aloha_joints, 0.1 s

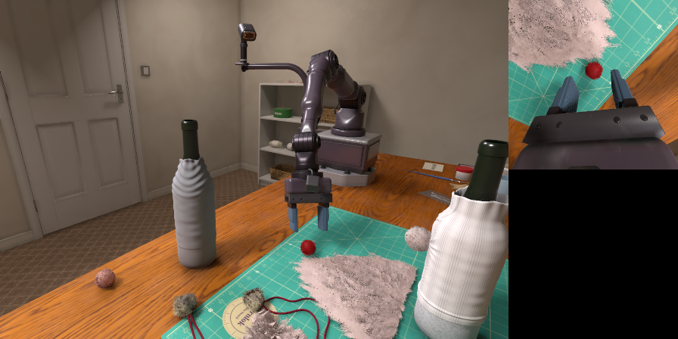R joints -1 66 18 68 -8 32 -32, 558 138 68, 24 23 -94, 70 -71 0, 54. Camera 1053 381 372, -74 -60 -31, -63 78 1
[-0.010, 1.146, 0.310, 1.184, -0.138, 0.559, -0.567, 0.57]

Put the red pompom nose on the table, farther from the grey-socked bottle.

[-0.016, 1.165, 0.308, 1.166, -0.139, 0.557, -0.566, 0.57]
